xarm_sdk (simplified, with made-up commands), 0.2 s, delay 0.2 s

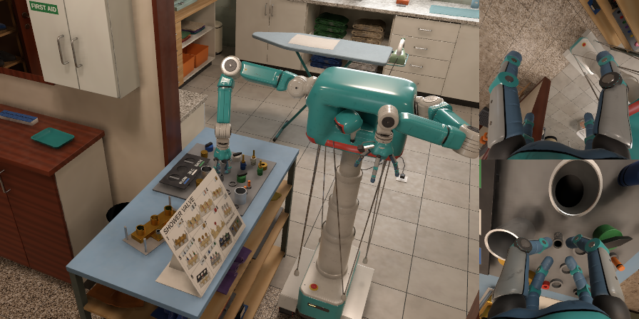R 227 -559 75, 1 -1 -100, 34 94 -1, 32, tips 0 -23 123, 22 0 123, 0 22 124, -22 0 123. L 395 140 391, 0 0 -100, 0 -100 0, 126, tips 0 73 123, 73 0 123, 0 -73 123, -73 0 123. Base. Camera 1883 223 1348, -77 -32 -55, -40 92 2
right.set_servo_cartesian([226.7, -558.8, 74.6, -179.7, 0.5, 160.1])
right.set_gripper_position(213)
right.move_thumb(0.0, -22.7, 123.4)
right.move_index(22.4, 0.0, 123.2)
right.move_middle(0.0, 22.3, 123.5)
right.move_ring(-22.4, 0.0, 123.2)
left.set_servo_cartesian([395.4, 140.2, 391.1, -179.9, 0.1, -0.1])
left.set_gripper_position(850)
left.move_thumb(0.0, 72.7, 123.1)
left.move_index(72.8, 0.0, 123.1)
left.move_middle(0.0, -72.8, 123.1)
left.move_ring(-72.8, 0.0, 123.1)
base.move(0.0, 0.0, 0.0)

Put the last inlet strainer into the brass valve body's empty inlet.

right.set_servo_cartesian([226.8, -559.5, 66.3, -179.7, 0.3, 160.1])
right.move_thumb(0.0, -22.8, 123.4)
right.move_index(22.5, 0.0, 123.1)
right.move_middle(0.0, 22.2, 123.6)
right.move_ring(-22.5, 0.0, 123.2)
left.set_servo_cartesian([396.1, 140.0, 390.9, -179.9, 0.2, -0.1])
base.move(-0.3, 0.0, 0.0)
